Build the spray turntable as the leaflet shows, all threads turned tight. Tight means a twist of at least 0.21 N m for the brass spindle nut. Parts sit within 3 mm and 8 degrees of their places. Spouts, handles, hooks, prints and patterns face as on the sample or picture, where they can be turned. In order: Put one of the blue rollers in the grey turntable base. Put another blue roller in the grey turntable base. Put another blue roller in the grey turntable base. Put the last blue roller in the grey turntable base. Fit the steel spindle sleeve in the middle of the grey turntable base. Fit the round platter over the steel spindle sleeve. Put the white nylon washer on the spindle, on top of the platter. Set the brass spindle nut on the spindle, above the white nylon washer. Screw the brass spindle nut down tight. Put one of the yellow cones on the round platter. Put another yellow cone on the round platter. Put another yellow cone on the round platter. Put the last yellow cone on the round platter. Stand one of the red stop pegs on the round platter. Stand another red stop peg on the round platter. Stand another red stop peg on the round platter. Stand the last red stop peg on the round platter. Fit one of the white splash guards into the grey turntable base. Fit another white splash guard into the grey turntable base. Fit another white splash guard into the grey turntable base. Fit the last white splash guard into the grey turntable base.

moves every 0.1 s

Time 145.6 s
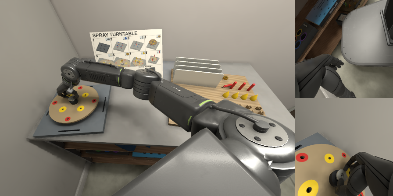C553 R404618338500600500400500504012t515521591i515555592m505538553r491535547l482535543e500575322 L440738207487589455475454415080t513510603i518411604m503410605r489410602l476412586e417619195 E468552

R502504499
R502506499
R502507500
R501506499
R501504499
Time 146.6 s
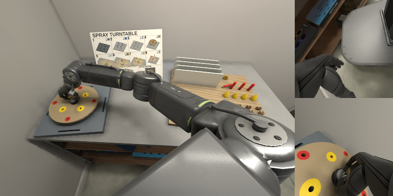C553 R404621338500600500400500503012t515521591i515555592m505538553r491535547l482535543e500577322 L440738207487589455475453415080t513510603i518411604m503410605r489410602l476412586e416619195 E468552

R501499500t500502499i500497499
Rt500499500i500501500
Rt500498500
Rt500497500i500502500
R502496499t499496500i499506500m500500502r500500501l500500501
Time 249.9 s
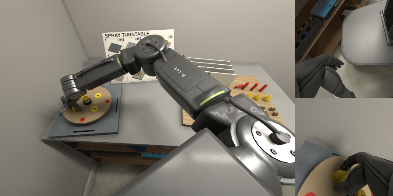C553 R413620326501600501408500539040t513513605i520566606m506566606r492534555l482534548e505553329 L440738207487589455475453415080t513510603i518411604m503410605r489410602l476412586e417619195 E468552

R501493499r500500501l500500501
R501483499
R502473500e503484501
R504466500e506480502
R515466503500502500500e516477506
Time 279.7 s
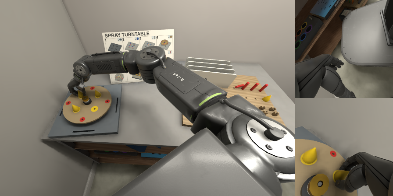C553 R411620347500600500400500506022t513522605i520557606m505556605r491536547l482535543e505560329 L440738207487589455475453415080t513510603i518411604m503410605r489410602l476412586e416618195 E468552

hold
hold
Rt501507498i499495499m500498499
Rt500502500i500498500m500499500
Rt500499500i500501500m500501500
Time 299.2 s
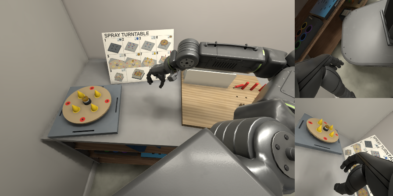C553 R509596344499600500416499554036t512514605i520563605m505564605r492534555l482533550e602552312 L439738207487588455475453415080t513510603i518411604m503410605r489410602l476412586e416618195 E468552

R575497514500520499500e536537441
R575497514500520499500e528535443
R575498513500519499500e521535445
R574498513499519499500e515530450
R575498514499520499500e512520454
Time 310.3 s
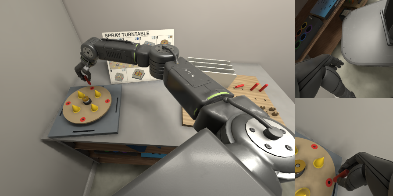C553 R420607362498600500402498521008t513528604i520549605m505549605r491535548l482535544e514560333 L440738207487589455475453415080t513510603i518411604m503410605r489410602l476412586e416618195 E468552

R505517500499500509500
R504517500
R503515499
R501511499
R500509500
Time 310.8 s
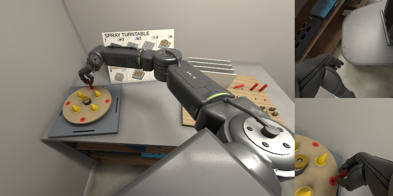C553 R421613362491600499403491521008t513528604i520549605m505549605r491535548l482535544e518564334 L440738207487589455475453415080t513510603i518411604m503410605r489410602l476412586e416618194 E468552

R501508499
R501506499
hold
hold
hold
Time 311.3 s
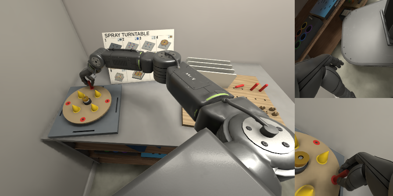C553 R421616362491600499403491521008t513528604i520549605m505549605r491535548l482535544e517566334 L440738207487589455475453415080t513510603i518411604m503410605r489410602l476412586e416618195 E468552

hold
hold
R502499499
R503499499
hold
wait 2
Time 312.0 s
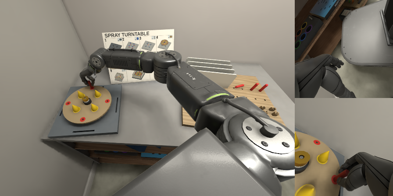C553 R421616362491600499403491521008t513528604i520549605m505549605r491535548l482535544e518566334 L440738207487589455475453415080t513510603i518411604m503410605r489410602l476412586e416618194 E468552

hold
Rt500504500i500497499m500498500
Rt500501500i500499500m500499500
R501498499t500499500i500501500m500501500
Ri500502500
Rt500498500i500502500m500502500
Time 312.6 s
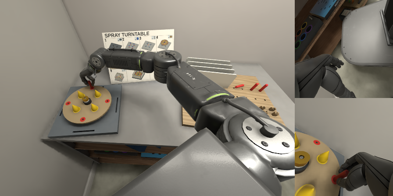C553 R421616362491600499403491521010t513527604i520550605m506550605r491535548l482535544e518566334 L440738207487589455475453415080t513510603i518411604m503410605r489410602l476412586e416618195 E468552

Rt500498500i500503500m500503500
Rt500494500i500507500m500507500r500500501l500500501
Rt500494500i500508500m500508500r500500503l500498502
Rl500498503
Rr500500503l500499502
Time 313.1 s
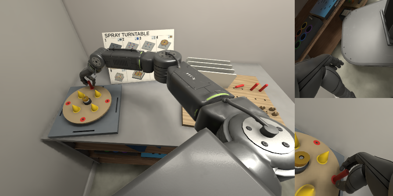C553 R421616362491600499403491521024t512521604i520558605m506557605r491535550l482534545e518565334 L440738207487589455475453415080t513510603i518411604m503410605r489410602l476412586e416618195 E468552

hold
Rt500499500r500500502l501500501
Rl501500501
R502493499r500500502l500500501
R502483499l500500501
R504474500500501501500l500500501
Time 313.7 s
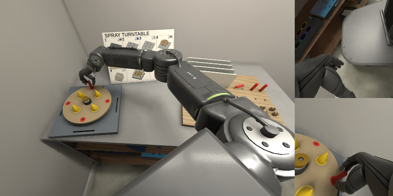C553 R421613362491600499403491521027t512519604i520559605m506559605r491535554l482533548e518565334 L440738207487589455475453415080t513510603i518411604m503410605r489410602l476412586e416618194 E468552

R507469500500502501500r500499501l500500501
R520471500500505500500l500500501
R539475500500509500500l500500501e541482512
R557482500500513499500r500499501e559480512
R568486501500515499500l501500501
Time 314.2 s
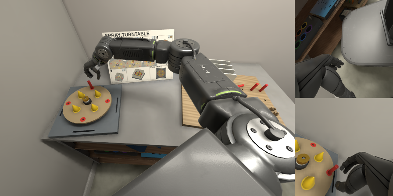C553 R434603362490600501406491532027t512519604i520559605m506559605r491534556l482533549e530558338 L440738207487589455475453415080t513510603i518411604m503410605r489410602l476412586e416618194 E468552

R572489501499517499500
R573492500499517499500
R574493500499517499500
R574494500499517499500
R574495501499518499500
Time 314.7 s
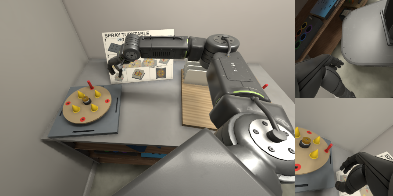C553 R463600364491600502416491553027t512519604i520559605m506559605r492534556l482533550e558554338 L440738207487589455475453415080t513510603i518411604m503410605r489410602l476412586e416618195 E468552

R574495501499518498500
R574496501499518498500e559496477
R574496501499517498500e558496472
R574496500499517498500e555497469
R574496500499517499500e553498465
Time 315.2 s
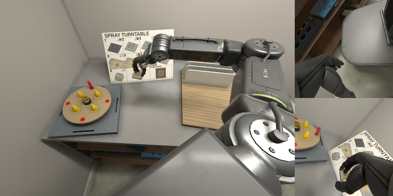C553 R493598365493600504431493572027t512519604i520559605m506559605r492534556l482533550e582553329 L440738207487588455475453415080t513510603i518411604m503410605r489410602l476412586e416618195 E468552

R574496500499518499500
R574497501499518499500
R574497501499518498500
R574497501499518498500
R574497501499517498500
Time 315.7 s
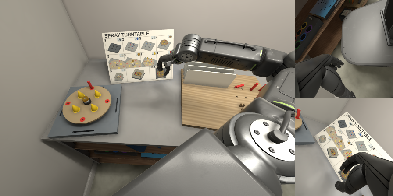C553 R522597367495600504451494587027t512519604i520559605m506559605r492534556l482533550e602553312 L439738207487588455475453415080t513510603i518411604m503410605r489410602l476412586e416619195 E468552

R573497501499517499500
R573497501499517499500e528501453
R573497501499518499500e524502454
R573497501499518499500e520503456
R573497500499518499500e515503457
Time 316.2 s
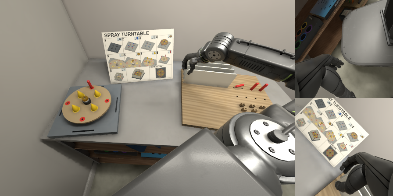C553 R552595368497600504474496596027t512519604i520559605m506559605r492534556l482533550e613553293 L439737207487588455475453415080t513510603i518411604m503410605r489410602l476412586e415618195 E468552

R573498500499517499500e513502460
R573499500499517499500e510502465
R572499501499518499500e508502469
R573500501499518499500
R573500501499518499500
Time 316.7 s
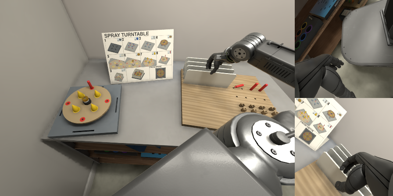C553 R582596369498600503498497600027t512519604i520559605m506559605r492534556l482533550e618554279 L439738207487588455475453415080t513510603i518411604m503410605r489410602l476412586e416619195 E468552

R572501500499517499500
R572502500500517499500e502501485
R572503501500518499500e501503490
R572504501500518499500
R572505501499518499500
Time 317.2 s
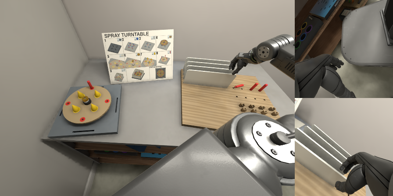C553 R611597371499600502523499597027t512519604i520559605m506559605r492534556l482533550e619555273 L439738207487588455475453415080t513510603i518411604m503410605r489410602l476412586e416619195 E468552

R572506501499517499500
R572508501499517499500
R571511502499517499500
R570515502500517499500e497505516
R568521502500517499500
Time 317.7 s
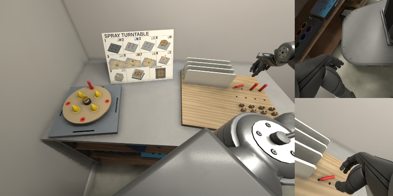C553 R638601372499600500543500590027t512519604i520559605m506559605r492534556l482533550e619555276 L439738207487588455475453415080t513510603i518411604m503410605r489410602l476412586e416619195 E468552

R564528502500516499500
R553533501499513499500
R537534501500509498500
R521528500500506498500
R510517500
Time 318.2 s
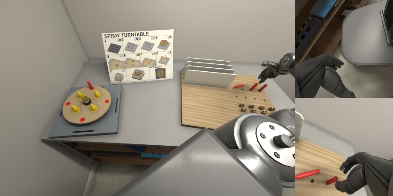C553 R658614372499600500558501582027t512519604i520559605m506559605r492534556l482533550e616558285 L439738207487588455475453415080t513510603i518411604m503410605r489410602l476412586e416619195 E468552

R503507500
hold
hold
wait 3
R498498500
hold
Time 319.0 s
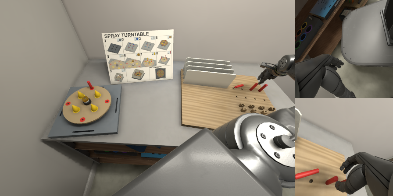C553 R659616373500600500559500581027t512519604i520559605m506559605r492534556l482533550e616558286 L439738207487588455475453415080t513510603i518411604m503410605r489410602l476412586e416619195 E468552

hold
R498499499
hold
hold
hold
R500507499
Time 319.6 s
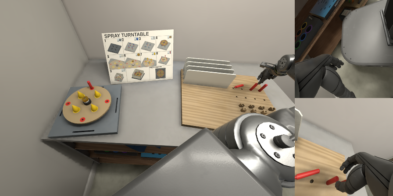C553 R658616373500600500559500581027t512519604i520559605m506559605r492534556l482533550e616558286 L439738207487588455475453415080t513510603i518411604m503410605r489410602l476412586e416619195 E468552

R500515499
R500521499
R500522498
R499521499
R499518499
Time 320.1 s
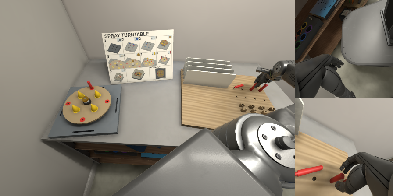C553 R659623372500600500559500581027t512519604i520559605m506559605r492534556l482533550e615559288 L439738207487588455475453415080t513510603i518411604m503410605r489410602l476412586e416619195 E468552

R499512499
hold
hold
R499500499
hold
hold
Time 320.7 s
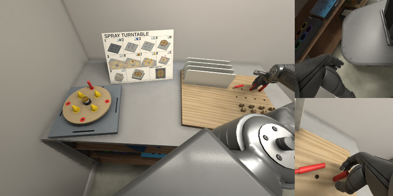C553 R659627372500600500559500581027t512519604i520559605m506559605r492534556l482533550e615560289 L439738207487588455475453415080t513510603i518411604m503410605r489410602l476412586e416619195 E468552

Rt500504501i500494500m500494500
Rt500510501i500489500m500489500
Rt501503500i500498500m500498500r500500499
Rt501509498i499495499m500496499r500500498l500500498
Rt500504500i500497500m500497500r500500499l499500500
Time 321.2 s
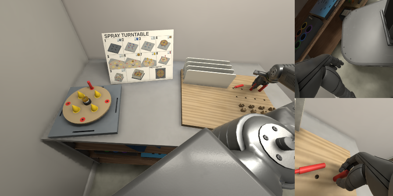C553 R659627372500600500559500581011t513528604i520552605m506552605r492534555l482533549e615560289 L439738207487588455475453415080t513510603i518411604m503410605r489410602l476412586e416619195 E468552

Rt500504499i500496499m500497499l500500501
Rt500504499i500497499m500498499r500501498l500500499
Rr500500498
Rt501505499i500497500m500498500r500500498l501500498
Rr500500498l501500498
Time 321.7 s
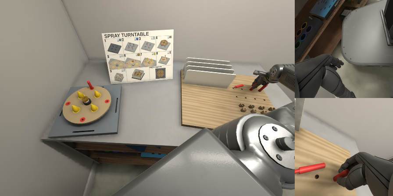C553 R659627372500600500559500581008t513529604i520550606m506550605r492534553l482533548e614560289 L439738207487588455475453415080t513510603i518411604m503410605r489410602l476412586e416619195 E468552

Ri499497499
Rt501506499i499496499m499497499r500501498l500500498
Rt501506498
Rl500501499
R500498499t501506498r500501499l500501499
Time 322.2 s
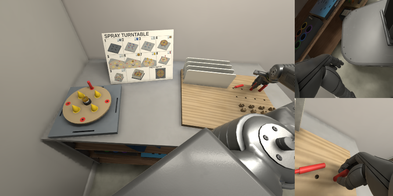C553 R659627372500600500559500581007t513529604i520550606m505549605r492535550l482534546e615560289 L439738207487588455475453415080t513510603i518411604m503410605r489410602l476412586e416619195 E468552

R500492499i499495498
R499484499
R496472499500499500500t501506498r500500499
R491460500500497500500
R480450501500494500500e506493480
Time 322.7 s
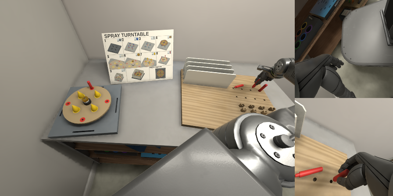C553 R658620373500600500558500582007t513529604i520549605m505549605r492535549l482534545e616558287 L439738207487588455475453415080t513510603i518411604m503410605r489410602l476412586e416619195 E468552

R467445502500491500500t501507498l500501499
R455446502501488500500
R445450502501486500500
R438458502500484500500r500501499
R433465502500483500500
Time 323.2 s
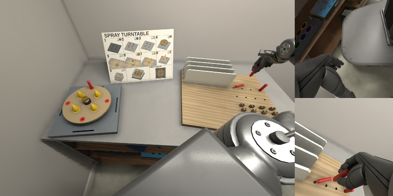C553 R638598374500600500542500591007t513529604i520549605m505549605r492536548l482535544e618554278 L439738207487588455475453415080t513510603i518411604m503410605r489410602l476412586e415618195 E468552

R430471501500482500500
R428475499500481501500e500500495
R426479497500480501500
R425482497500480501500
R425484496500480501500
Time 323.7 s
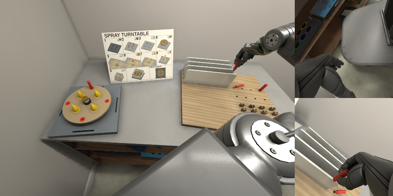C553 R609588373501600501517499599007t513529604i520549605m505549605r492536548l482535544e618553276 L439738207487588455475453415080t513510603i518411604m503410605r489410602l476412586e415618195 E468552

R424486494499480501500
R424488493500480501500e499500512
R424489491500480501500e497502516
R424490490500480501500
R424492489500480501500
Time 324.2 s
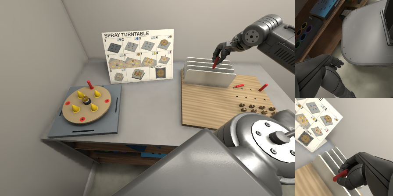C553 R579584370501600501490499599007t513529604i520549605m505549605r492536548l482535544e618553281 L439738207487588455475453415080t513510603i518411604m503410605r489410602l476412586e415618195 E468552

R424493488499480501500
R424494487499480501500
R424495485500480501500
R425496484500480501500
R425496482500480501500
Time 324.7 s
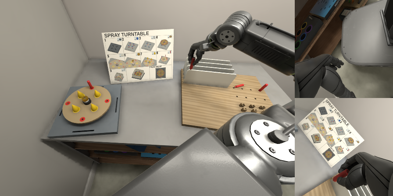C553 R549582364500600501463499593007t513529604i520549605m505549605r492536548l482535544e614552292 L439738207487588455475453415080t513510603i518411604m503410605r489410602l476412586e415618195 E468552

R425497481500480501500
R426497480500480501500
R427498479500481501500
R427498478499481501500
R427499476499481501500
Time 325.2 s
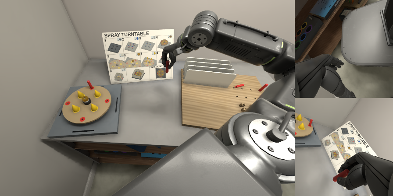C553 R519581356500600501439500579007t513529604i520549605m505549605r492536548l482535544e604551309 L439738207487588455475453415080t513510603i518411604m503410605r489410602l476412586e415618195 E468552

R428499475500481501500e461497544 Le501500500
R429500474500481501500e457495542
R430500473500481501500
R430502472500481500500
R430503472500481500500
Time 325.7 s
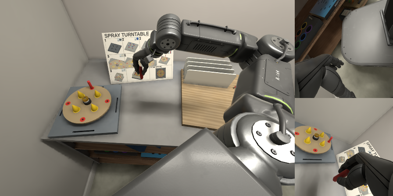C553 R491582346500600500420500560007t513529604i520549605m505549605r492536548l482535544e586550326 L440738207487588455475453415080t513510603i518411604m503410605r489410602l476412586e416619195 E468552

R431504471500482501500
R431505470500482501500e439500528
R432506468500482501500e438498523
R433508467500482501500
R433510467501482501500
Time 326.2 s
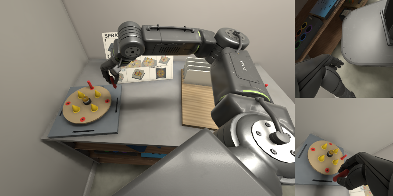C553 R463584333500600500408500538007t513529604i520549605m505549605r492536548l482535544e561550337 L440738207487589455475453415080t513510603i518411604m503410605r489410602l476412586e416618195 E468552

R434512467500483501500
R435515467500483501500
R437519466500483501500
R439524466500483501500e438512496
R444533468500485501500e442517492
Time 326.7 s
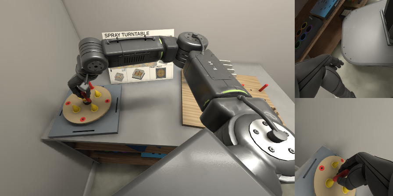C553 R437592319500600500401500515007t513529604i520549605m505549605r492536548l482535544e534553339 L440738207487589455475453415080t513510603i518411604m503410605r489410602l476412586e416618195 E468552

R450540471500487502500e450519490
R464543479500490501500e463524490
R478539487e477523492
R490527494501497501500e491516496
R497515497
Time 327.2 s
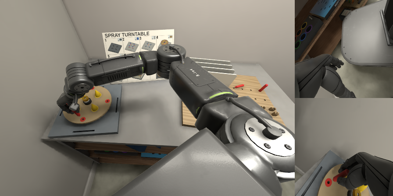C553 R425606312499600500400499504007t513529604i520549605m505549605r492536548l482535544e520561335 L440738207487589455475454415080t513510603i518411604m503410605r489410602l476412586e416618195 E468552

hold
R501501500500500501500
hold
hold
R503508500500500504500
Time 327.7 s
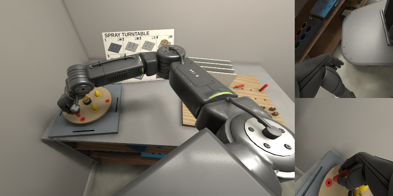C553 R425607312498600500400498504007t513529604i520549605m505549605r492536548l482535544e520562335 L440738207487589455475453415080t513510603i518411604m503410605r489410602l476412586e416618195 E468552

R505515500500500507500
R506519500500500507500
R504516499
R502512500
R501510500
